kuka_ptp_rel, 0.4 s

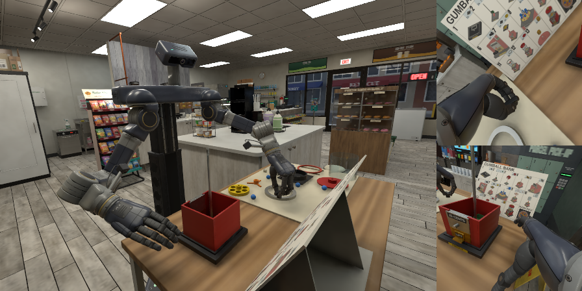R joints 90 39 -56 86 84 -78 -28, 455 -396 974, 17 50 -85, 96 11 26, 96, tips 15 -33 110, 21 126 110, 4 127 112, -12 127 108, -30 122 87. L joints 18 69 -76 77 45 -71 39, 595 14 980, -4 1 -100, -95 30 4, 8, tips 15 -35 124, 24 -58 125, 6 -58 125, -10 -41 57, -21 -40 52. Torso joints 631. Base. Camera 895 -628 1314, -66 72 -22, 74 67 -4

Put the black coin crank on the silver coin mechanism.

L: PTP_REL {A1 -5.79, A2 6.01, A3 1.62, A4 -1.68, A5 18.60, A6 -8.91, A7 -19.18}
L: GRIP(0.0)
L: SET_ring({ring_x 0.4, ring_y -1.7, ring_z -0.4})
L: SET_little({little_x -0.4, little_y -0.8, little_z -0.9})
